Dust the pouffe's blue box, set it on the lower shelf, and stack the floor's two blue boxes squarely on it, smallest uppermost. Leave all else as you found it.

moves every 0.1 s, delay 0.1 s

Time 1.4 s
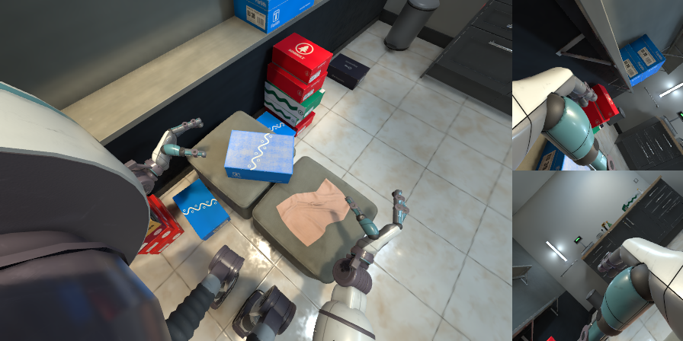C566 R591651292495500600596472505119t521486652i530630654m506630655e523643136 L444643345597503524524496403119t521513652i530370654m506370654e341593226 E537565

hold
R499501500498499499500t500503501i500497501m500496500
R498503500496497498500t500507501i500493501m500493500
R496505501492494496500t500510501i500490501m500490500
R494507501489492494500t500511500i500490500m500489500
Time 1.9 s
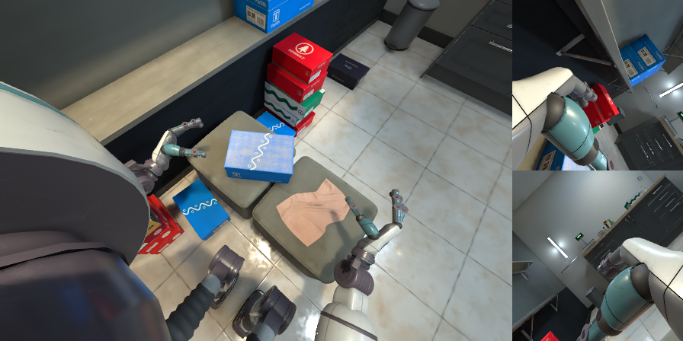C566 R591652292492504600595470509112t521492653i530624655m506625654e524643135 L444643345597503524524496403119t521513652i530370654m506370654e341593226 E537565

R494509501487490493500t500510500i500490500m500489500
R493510502487489492500t500510500i500490500m500489500
R493509502486490492500t500506500i500491500m500495500
R492509502486490492500t500506500i500497500m500495500
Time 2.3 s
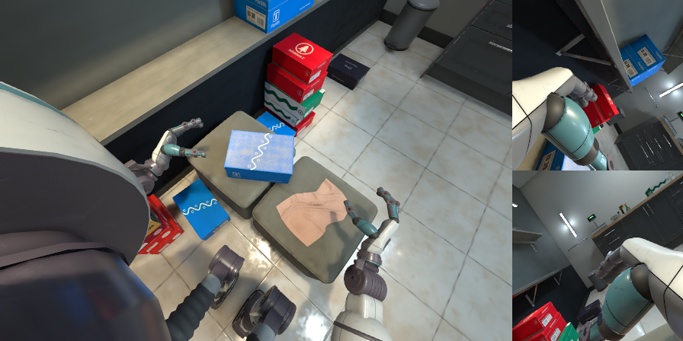C566 R587657293480524595589464528086t522504653i530611655m506611654e535639130 L444643345597503524524496403119t521513652i530370654m506370654e340593226 E537565

R491509502486490491500t500501500i500501500m500499500
R491509503486490491500t500509500i500496500m500496500
R491510503486490491500t500501500i500499500m500498500
R490510503486490491500t500504500i500499500
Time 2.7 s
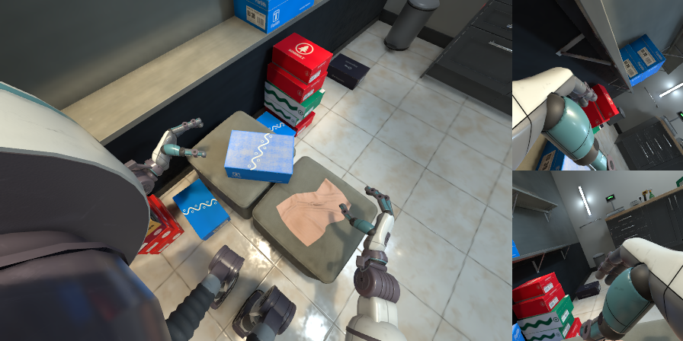C566 R583662293472546584579461547076t522511653i530607655m506608654e545636127 L444643345597503524524496403119t521513652i530370654m506370654e340593226 E537565

R490510503486490491500t500498500i500500499m500499500
R490510503486491491500t500499500i500499500
R489511503486491490500
R489510503486491490500
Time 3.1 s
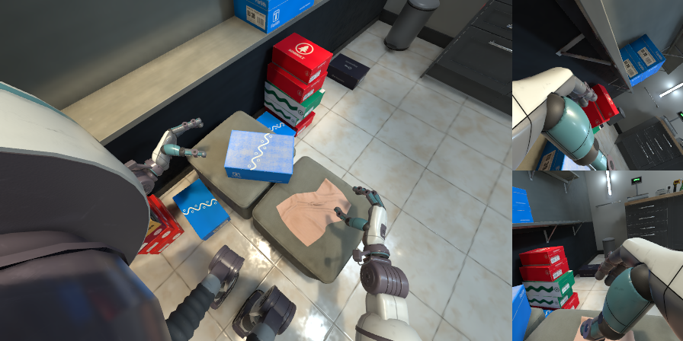C566 R578668294469566569566462565076t522510653i530606655m506607655e555634128 L444643345597503524524496403119t521513652i530370654m506370654e340593226 E537565

R488510503486491491500
R488510503486492491500
R487511503486492490500
R487511504486492490500
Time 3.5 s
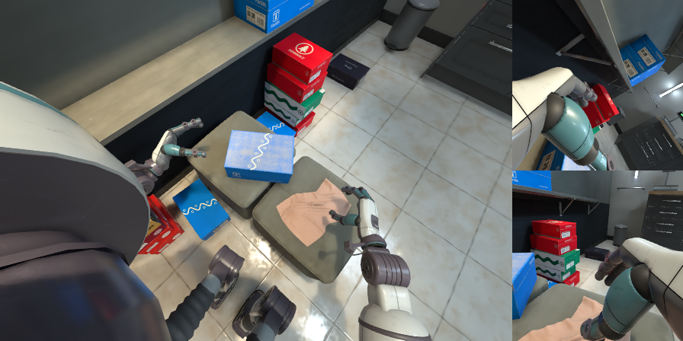C566 R574673295473582550552469579076t522510653i530606655m506607655e562634132 L444643345597503524524496403119t521513652i530370654m506370654e340593226 E537565

R486512504486493490500
R485512504485493490500
R485512504485494489500
R485512504485494489500
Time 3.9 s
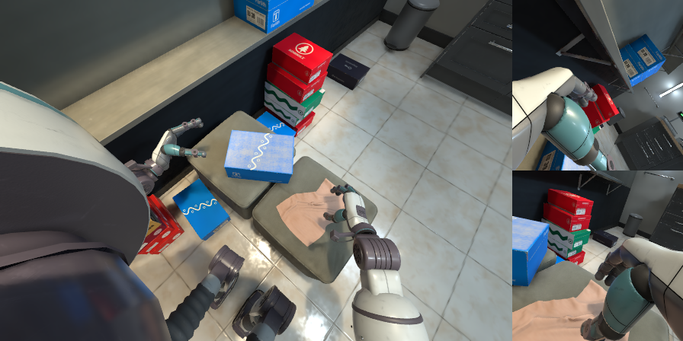C566 R568679295482594529540480590076t522510653i530606655m506606655e565637140 L444643345597503524524496403119t521513652i530370654m506370654e341593226 E537565

R484513504485495490500
R484512504485495490500
R486511503487496492500
R489508502490497493500
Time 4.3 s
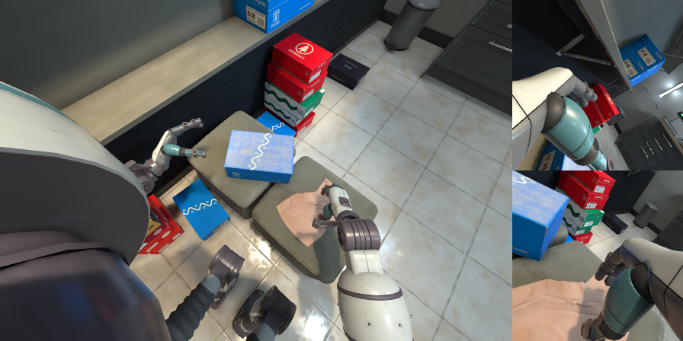C566 R562685296495600508531494595076t522510653i530606655m506606655e565642151 L444643345597503524524496403119t521513652i530370654m506370654e341593226 E537565

R493505501494499496500
R497502501
R500501500499500500500
hold
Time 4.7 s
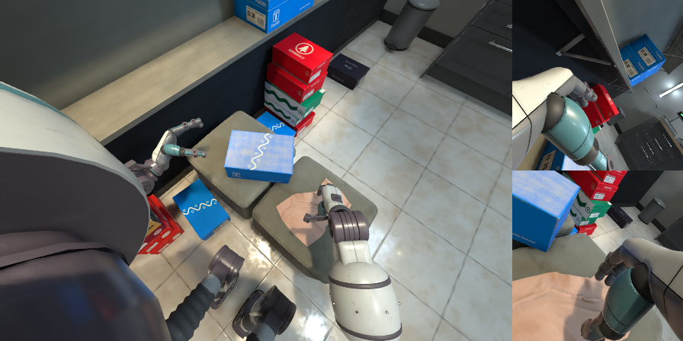C566 R560687296500600500530500595076t522510653i530606655m506606655e563644157 L444643345597503524524496403119t521513652i530370654m506370654e341593226 E537565

hold
R500506500
R500517500
R500527500e499500498
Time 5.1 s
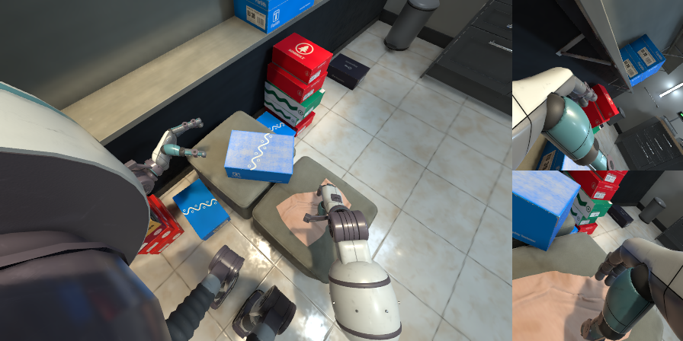C566 R560689296500600500530500596076t522510653i530606655m506606655e564644157 L444643345597503524524496403119t521513652i530370654m506370654e341593226 E537565

R501533500500499500500
R501532500
R499526500
R499515500
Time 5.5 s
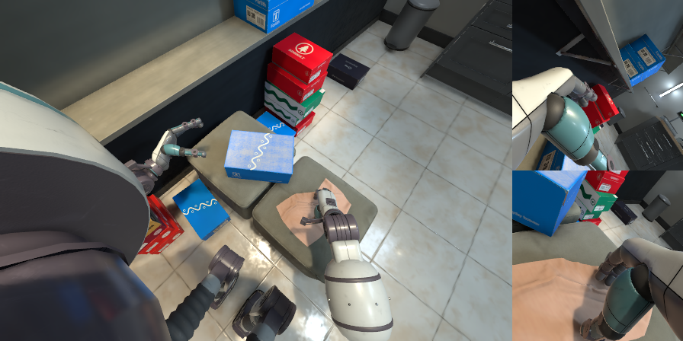C566 R560702296500600499529501596076t522510653i530606655m506606655e563644156 L444643345597503524524496403119t521513652i530370654m506370654e340593226 E537565

hold
R500508499i500502500
hold
Rm500502501
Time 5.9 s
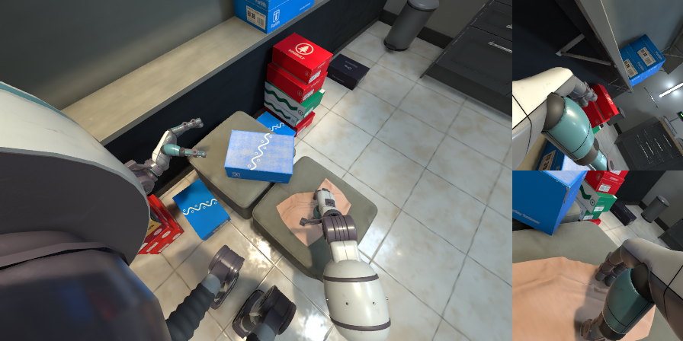C566 R560702297500600501529499596075t521510653i529605655m506605654e562644156 L444643345597503524524496403119t521513652i530370654m506370654e341593226 E537565

R499506499i501503500
R499503499t500501500i501501500m500501501
R500502499499500500500t500504500i500497500m500496501
Rt500507500i500492500m500492500
Rt500510500i500489500m500489500
Rt500512500i500488500m500488500
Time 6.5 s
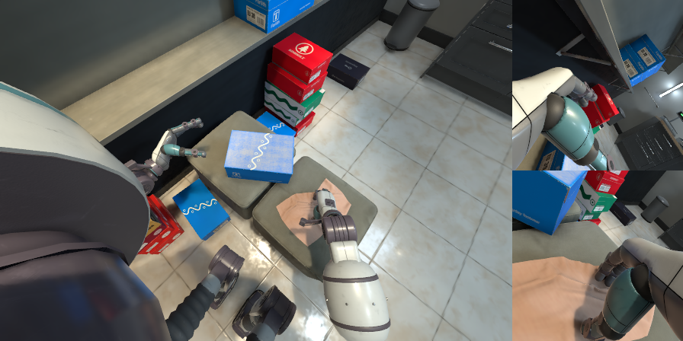C566 R560702296501600501529499596070t521513653i530602655m506604655e562644156 L444643345597503524524496403119t521513652i530370654m506370654e341593226 E537565

Rt500511500i500488500m500488500
Rt500510500i500488500m500489500
R500502499t500509500i500494500m500495500
Rt500509500i500493500m500495500
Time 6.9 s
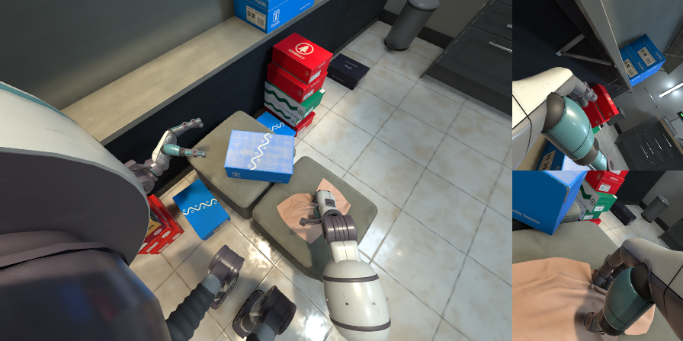C566 R560702296500600501529499596046t521524653i530591655m506589655e562644156 L444643345597503524524496403119t521513652i530370654m506370654e341593226 E537565

Rt500504499i500493498m500497499
Rt501516496i500484496m500492498
Rt503526492i499478494m500488497
Rt503527492i499482495
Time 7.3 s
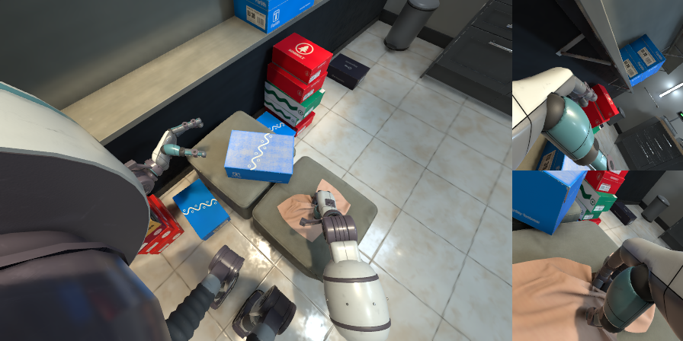C566 R560702296500600500529500596030t521532652i530581653m506583654e562644156 L444643345597503524524496403119t521513652i530370654m506370654e341593226 E537565

Rt502516495m501492498
R500499501t500503500i500496500m500497500
Rt501510497i500490498m500495500
R500499500t501514495i500488496m500495499
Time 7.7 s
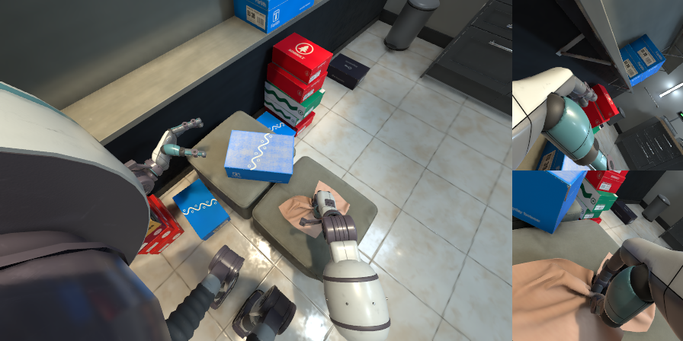C566 R560703296500600500529500596000t523550648i529570651m506572651e562644156 L444643345597503524524496403119t521513652i530370654m506370654e340593226 E537565

R500498500t502516494i500486495m500493498
R500497500t502517494i500485495m500494499
Ri500484495
Rt502519493i500483494m500496500
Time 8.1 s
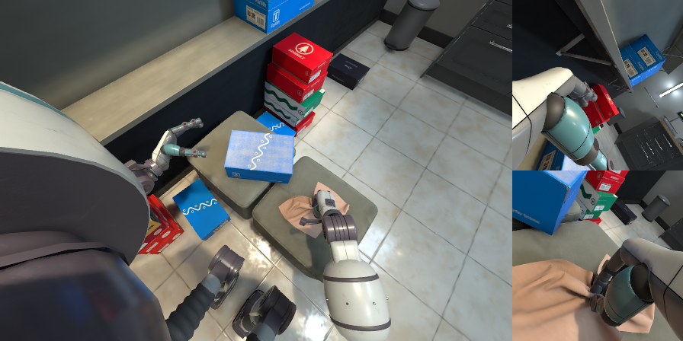C566 R560702296500600500529500596000t523550649i529569652m506566650e562644156 L444643345597503524524496403119t521513652i530370654m506370654e340593226 E537565

R500493500501500500500t502520492i499482493m501496499
R500482499502499500500t502521492i499482493m501496499
R500469499504498499500i499481493m500496499
R500458499506497499500t503522491m500495498
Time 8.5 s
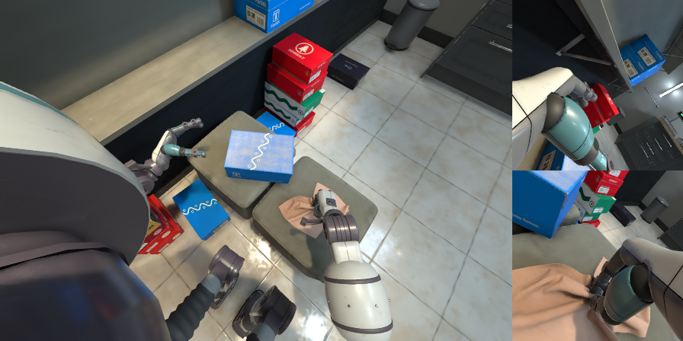C566 R560698296500600501528499596000t522550650i529568653m506564651e562644155 L444643345597503524524496403119t521513652i530370654m506370654e340593226 E537565

R498452500507496499500t503523491i500480492
R495451502507495500500t503524490i500480492m501495498e515492494
R489453507509495499500e511495498
R481456514511494499500t502524490i496480491m500494498
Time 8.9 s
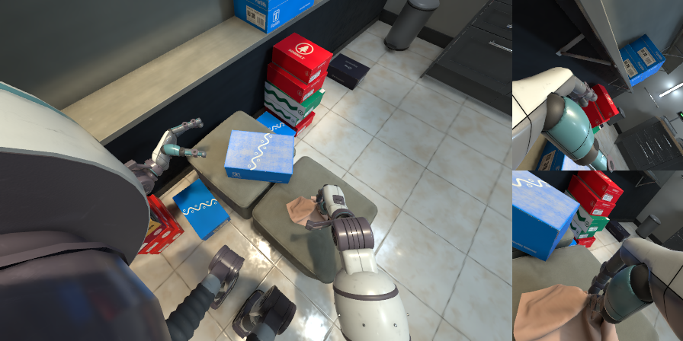C566 R559679297501599511523489597000t523550651i532567654m506563652e567641152 L444643345597503524524496403119t521513652i530370654m506370654e341593226 E537565

R472464521512493499500
R465472526513493499500i498479491
R461478529514493499500t505526489m501494497
R460481530514493499500m501493497
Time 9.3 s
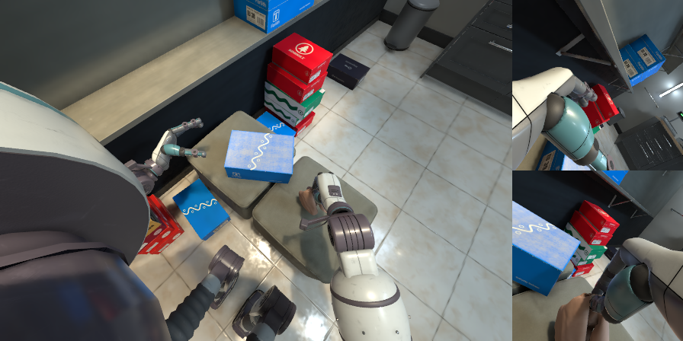C566 R548663305502596528513472595000t520549651i525567654m506563652e565643155 L444643345597503524524496403119t521513652i530370654m506370654e340593226 E537565

R463489533514493499500i501478491
R469499538515492499500e489507520
R479512541514492499500e496505521
R490524541513493499500t502526489i492483492e500504522
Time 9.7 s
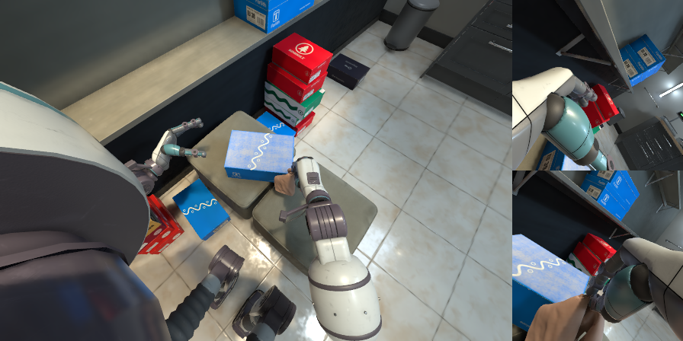C566 R533657321500588547503453588000t523550651i537563654m506562652e558647163 L444643345597503524524496403119t521513652i530370654m506370654e341593226 E537565

R496531535510495499500i491485493m501493497e499504520
R500531528e497503518
R500528521t504526489i494482492e495503516
R500525517501500501500i494481491m500491496
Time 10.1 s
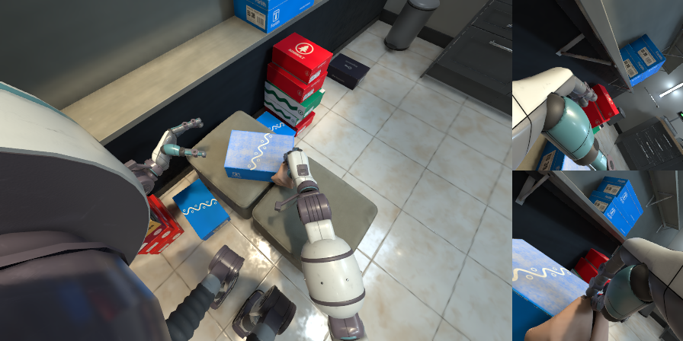C566 R530668336497582558495442581000t521551651i535564655m506563653e557649172 L444643345597503524524496403119t521513652i530370654m506370654e340593226 E537565

R500518511
Ri491484492
Ri493481491
hold
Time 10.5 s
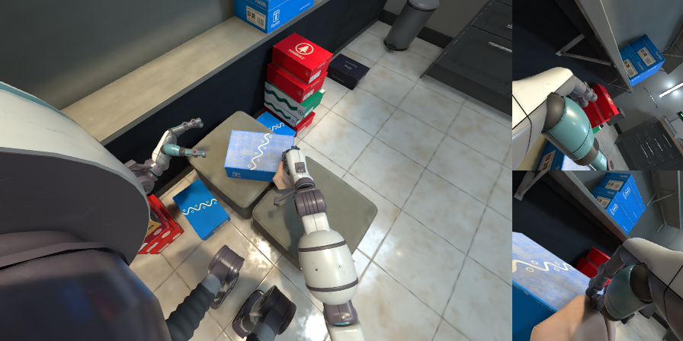C566 R530674341496581559496441581000t521552652i535563654m505563653e555649177 L444643345597503524524496403119t521513652i530370654m506370654e341593226 E537565

hold
R501506500t505525489i497478490
hold
hold
hold
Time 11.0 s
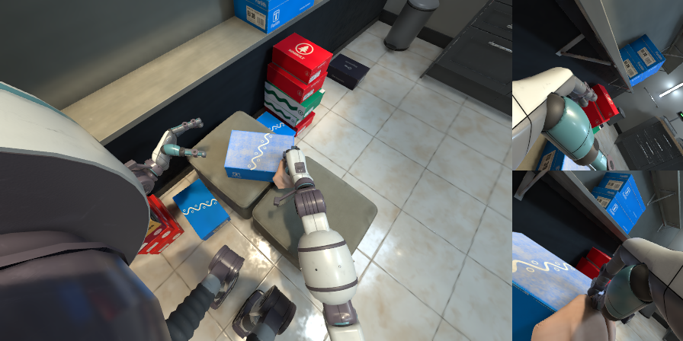C566 R529674341497581559496441581000t521552651i533565655m505563653e555649176 L444643345597503524524496403119t521513652i530370654m506370654e341593226 E537565

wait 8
R500506490
R499505479499500499500
R499505473498500499500
R496505475
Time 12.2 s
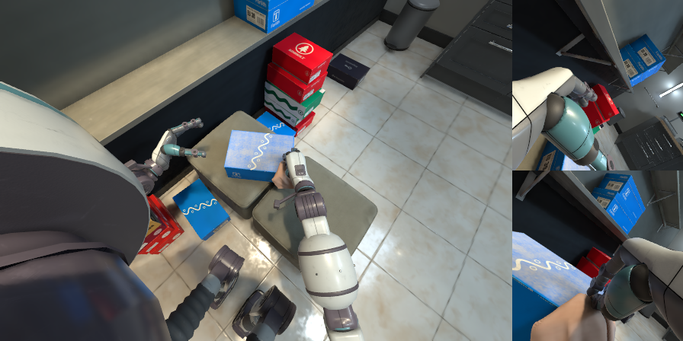C566 R529674337497581559496441581000t521553651i533565655m505563654e555649172 L444643345597503524524496403119t521513652i530370654m506370654e341593226 E537565

R483505486499498500500
R467505498499496500500
R453505505499495500500
R447505506500495500500
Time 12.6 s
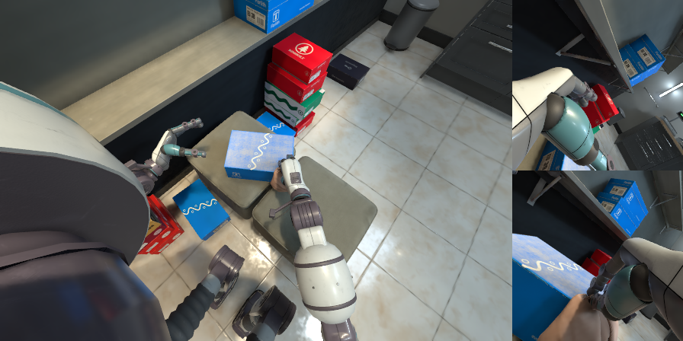C566 R522674332495581558493442581000t521552651i533565655m505563654e552649168 L444643345597503524524496403119t521513652i530370654m506370654e340593226 E537565

R445505506500494501500
R445505506500494501500
R445505507500494500500
R444505507500494500500
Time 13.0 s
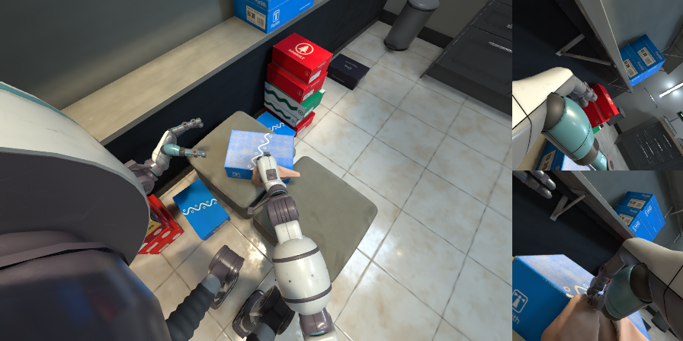C566 R500674335491581558487441580000t521552651i533565655m505563654e542652173 L444643345597503524524496403119t521513652i530370654m506370654e341593226 E537565

R445505506500494500500e481503517
R446505506500494501500e482502518
R450505506500494501500e481501517
R457505508499495500500e481501517
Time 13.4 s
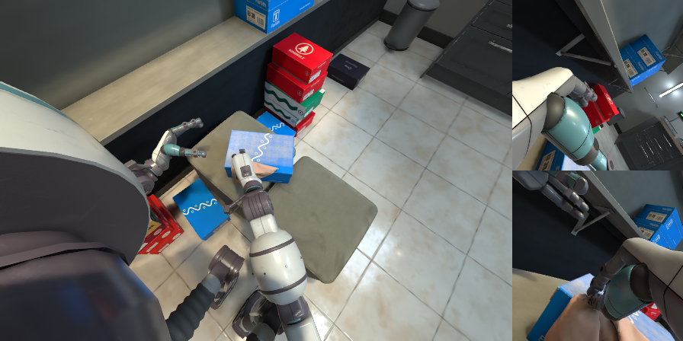C566 R477674338486580558480440578000t521552651i533565655m505563654e532653180 L444643345597503524524496403119t521513652i530370654m506370654e340593226 E537565

R476505519500497500500
R494505533500500501500
R506505545501502501500
R508506552
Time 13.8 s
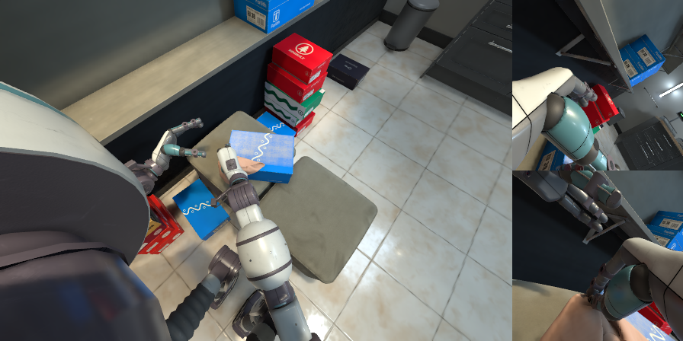C566 R466674346483580558478439576000t521552651i533565655m505563654e526653190 L444643345597503524524496403119t521513652i530370654m506370654e341593226 E537565

R508506553501502500500e506493551
R509506553501503500500e512491552
R508506548501502500500e513489549
R510506541501502500500e513489541
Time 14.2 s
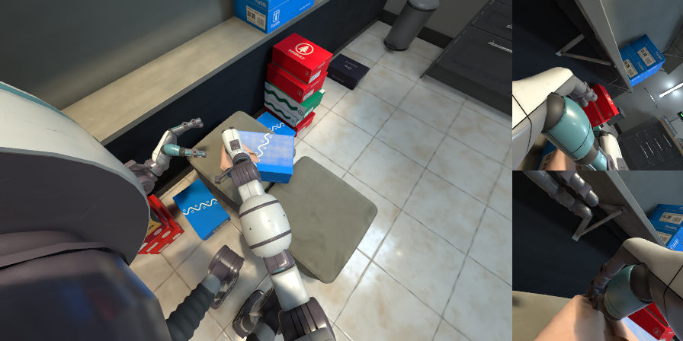C566 R469674367485578560481438576000t521552651i533565655m505563654e528651210 L444643345597503524524496403119t521513652i530370654m506370654e341593226 E537565

R522506523500503500500e523492523
R537506506500504500500e534496505
R550506496500504500500
R555506493499505499500
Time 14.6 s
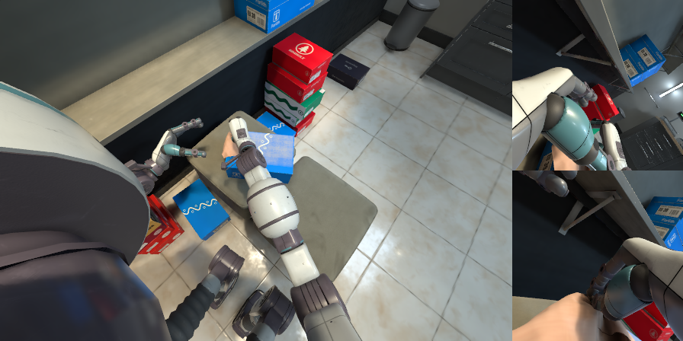C566 R477674378486577562484437576000t521553651i533565655m505563654e538647221 L444644345597503524524496403119t521513652i530370654m506370654e341593226 E537565

R558506492499505499500
R558506492499505499500
R558506493499505500500
R557506493499506500500e529496486
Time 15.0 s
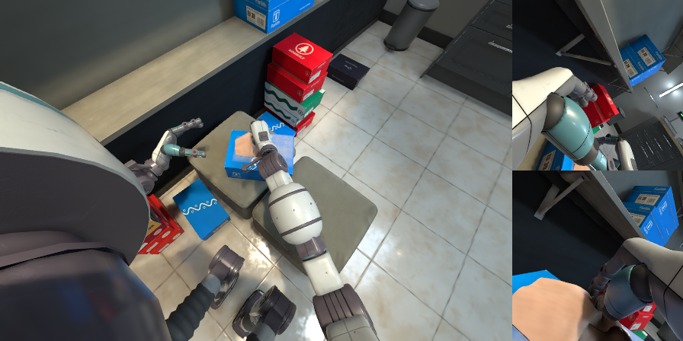C566 R499674375490578562488437577000t521553651i533565655m505563654e551647215 L444643345597503524524496403119t521513652i530370654m506370654e341593226 E537565

R557506493499506499500e529496486
R557506493498505499500e527495486
R553505493498505499500e523495487
R546506491499505499500e520496486
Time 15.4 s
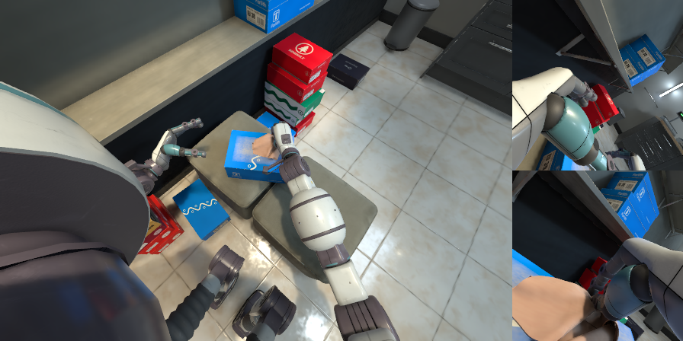C566 R522674372494578562494438578000t521553651i533565655m505563654e563645209 L444643345597503524524496403119t521513652i530370654m506370654e341593226 E537565

R526506481e513499478
R509505468498501500500e507502469
R498505457497500500500e503504461
R495505453e503503457
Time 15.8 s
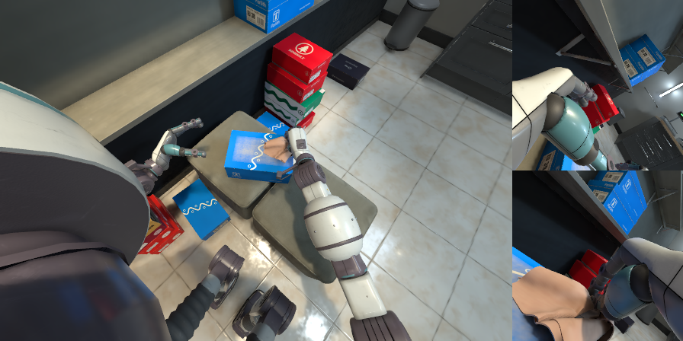C566 R533674364497579562497438579000t521553651i533565655m505563654e569644201 L444643345597503524524496403119t521513652i530370654m506370654e341593226 E537565

R495505455498500499500e503501459
R493505461
R482506478498498500500
R470506494498497500500
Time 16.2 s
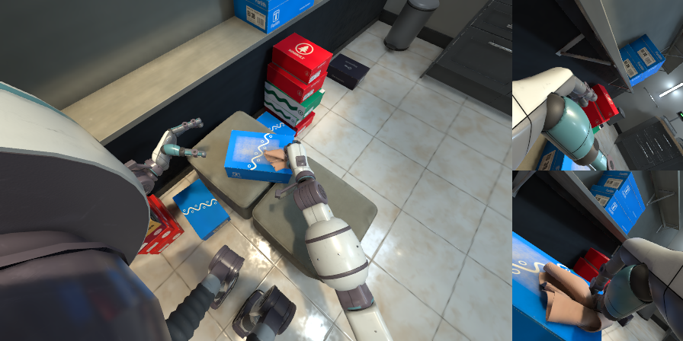C566 R531674347497580560496440580000t521553651i533565655m505563654e570645184 L444643345597503524524496403119t521513652i530370654m506370654e340593226 E537565

R459505504499496500500
R452505506500495500500
R450505506500495500500
R450505506500495500500e478506515
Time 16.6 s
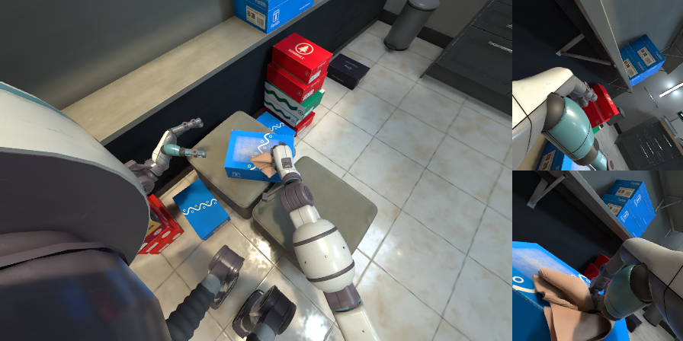C566 R515674346494580560491440580000t521553651i533565655m505564654e564647187 L444643345597503524524496403119t521513652i530370654m506370654e341593226 E537565

R450506506500495500500e479505516
R450506506499495501500e478505516
R450505505499495501500e476505516
R451505505500495500500
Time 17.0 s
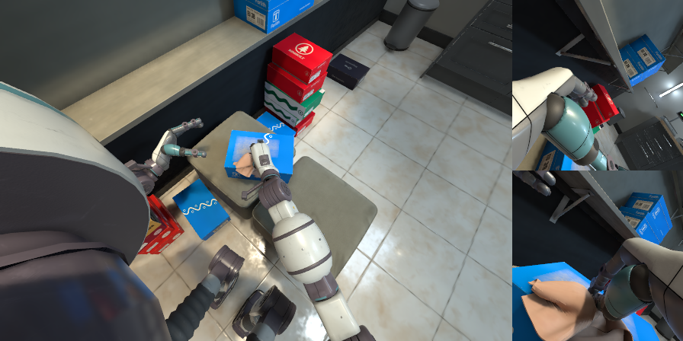C566 R494674349490580560486440578000t521553651i533565655m505564654e555650194 L444643345597503524524496403119t521513652i530370654m506370654e341593226 E537565

R455505505500495500500
R462505507500496500500
R479505515
R494506524500500501500
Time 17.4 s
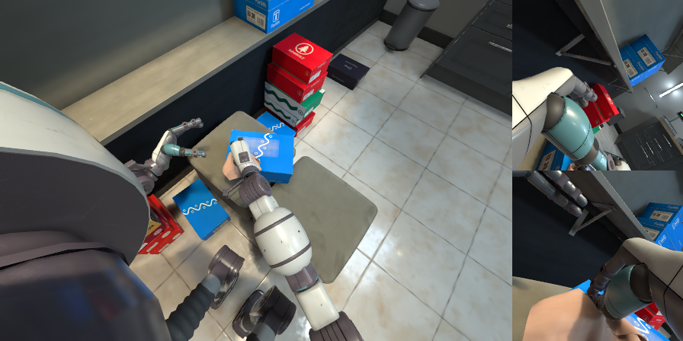C566 R476674352486579559480439577000t521553651i533565655m505563654e545651200 L444643345597503524524496403119t521513652i530370654m506370654e341593226 E537565

R503506530500501501500
R508505529500502500500
R522505517500503500500e508497510
R538505503500504500500e520498495
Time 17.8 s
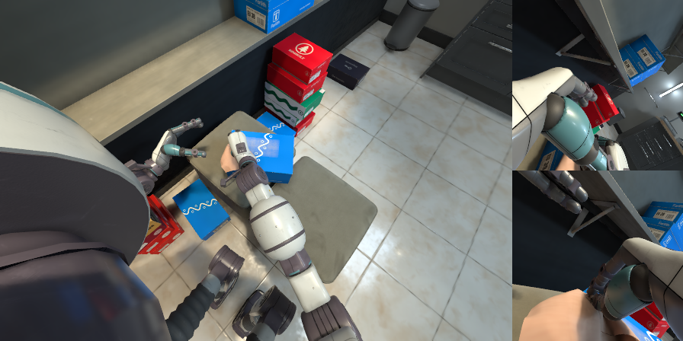C566 R475674362486579560482438577000t521553651i533565655m505564654e542650209 L444643345597503524524496403119t521513652i530370654m506370654e341593226 E537565

R552505495499505500500e526498485
R557506492499505499500e527498482
R559505493499505499500e528497482
R559505493499506499500e527496482
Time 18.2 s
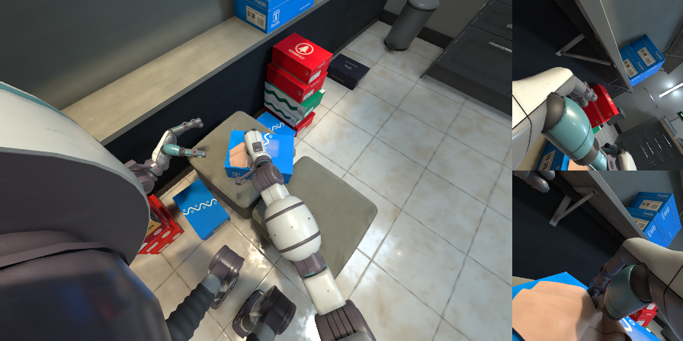C566 R493674362489579560486439578000t521553651i533565655m505564654e552649205 L444643345597503524524496403119t521513652i530370654m506370654e341593226 E537565

R559505493499506500500e522496481
R558505492499506500500e520496481
R555505493499506499500
R548504493499505499500
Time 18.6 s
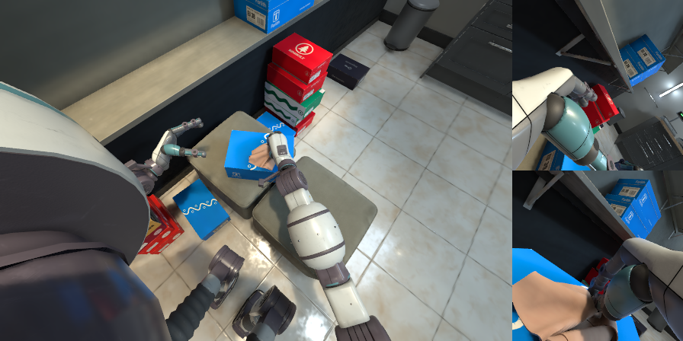C566 R517674359493579561493439579000t521553651i533565655m505564654e562647198 L444643345597503524524496403119t521513652i530370654m506370654e341593226 E537565

R530495493
R516482492
R509467488500501499500
R511460481499503499500
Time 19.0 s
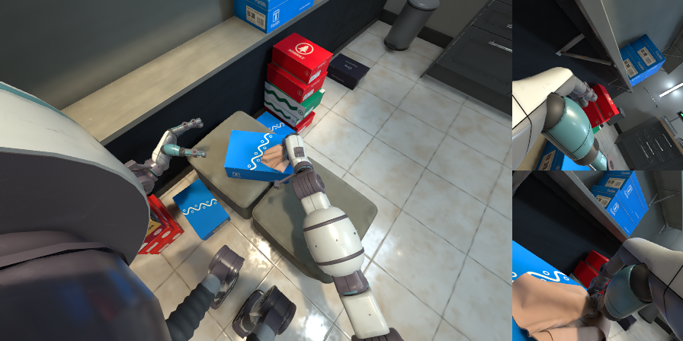C566 R530671356496580560495440580000t521553651i533565655m505563654e570645193 L444643345597503524524496403119t521513652i530370654m506370654e340593226 E537565

R515468469499506500500e511496473
R519482458498508500500e502499459
R523493452498510500500e493502450
R524497451498511500500
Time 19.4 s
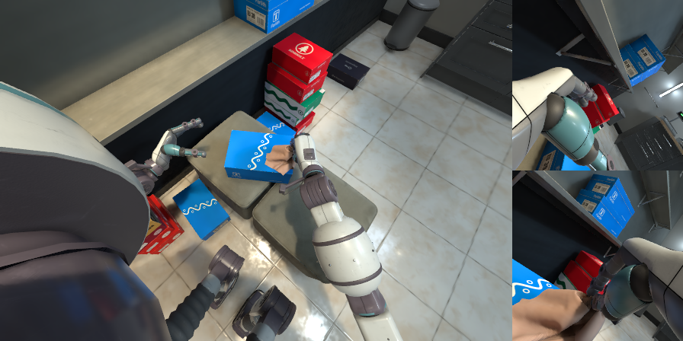C566 R536658343501581559501441581000t521553651i533565655m505563654e574643182 L444644345597503524524496403119t521513652i530370654m506370654e340593226 E537565

R524499451498511500500
R523499453498510500500
R519500462498509499500
R514500473498507499500e492496473
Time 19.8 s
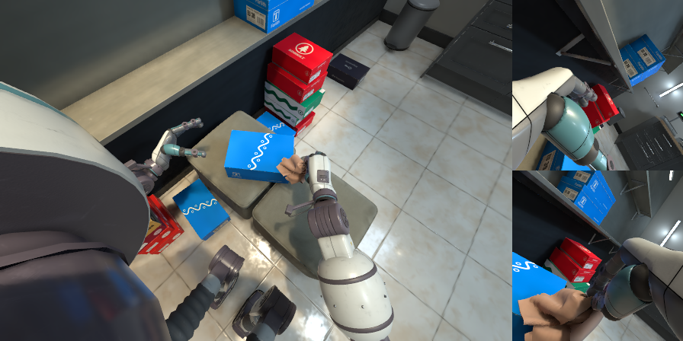C566 R546656323508582556513443581000t521553651i533565655m505563654e569642161 L444643345597503524524496403119t521513652i530370654m506370654e340593226 E537565

R508500485
hold
hold
hold
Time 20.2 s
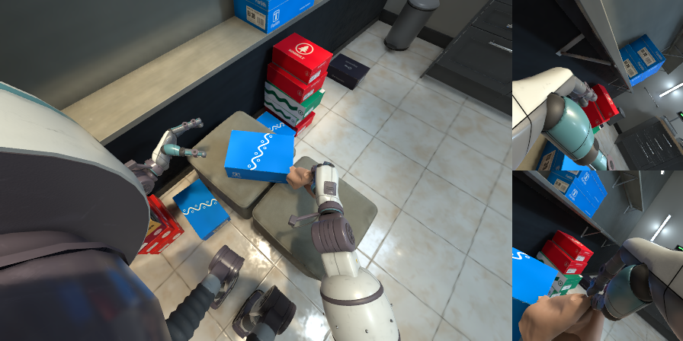C566 R550656315512583555518444581000t521553651i533565655m505563654e568641153 L444643345597503524524496403119t521513652i530370654m506370654e340593226 E537565

hold
hold
hold
hold
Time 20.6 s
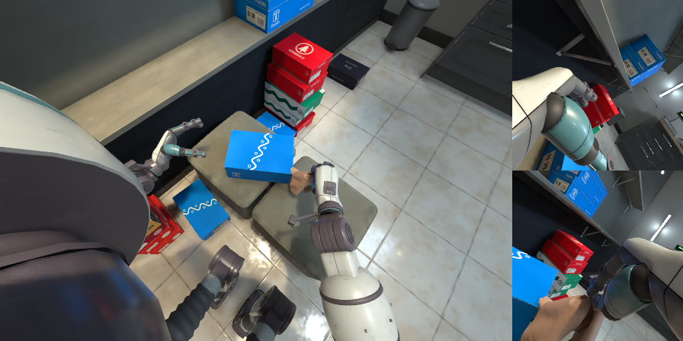C566 R550656315512583554518444581000t521553651i533565655m505563654e568641154 L444644345597503524524496403119t521513652i530370654m506370654e341593226 E537565

hold
hold
hold
hold
